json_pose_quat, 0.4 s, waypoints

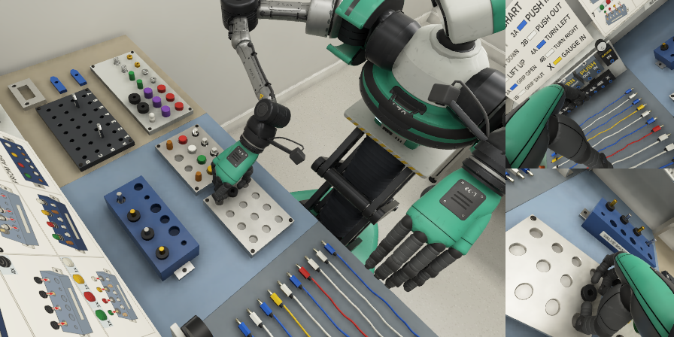R 486 -143 18, 0 0 -100, 100 1 0, 18, tips 17 24 106, 17 70 107, 7 44 74, -10 40 66, -21 39 59. L 475 181 296, 0 0 -100, -100 0 0, 96, tips 15 12 123, 21 -106 124, 4 -106 125, -13 -107 122, -28 -104 102. Base. Camera 814 157 727, -47 -37 -80, -74 66 13
{"right": {"position": [0.486, -0.143, 0.018], "rotation": [0.000, 0.704, 0.710, -0.002], "gripper": 0.018, "thumb": [0.017, 0.024, 0.106], "index": [0.017, 0.070, 0.107], "middle": [0.007, 0.044, 0.074], "ring": [-0.010, 0.040, 0.066], "little": [-0.021, 0.039, 0.059]}, "left": {"position": [0.475, 0.181, 0.296], "rotation": [0.000, -0.708, 0.707, 0.001], "gripper": 0.096, "thumb": [0.015, 0.012, 0.123], "index": [0.021, -0.106, 0.124], "middle": [0.004, -0.106, 0.125], "ring": [-0.013, -0.107, 0.122], "little": [-0.028, -0.104, 0.102]}, "base": [0.000, 0.000, 0.000]}

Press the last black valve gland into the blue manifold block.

{"right": {"position": [0.487, -0.143, 0.018], "gripper": 0.011, "thumb": [0.018, 0.029, 0.106], "index": [0.018, 0.065, 0.107], "little": [-0.022, 0.039, 0.059]}}
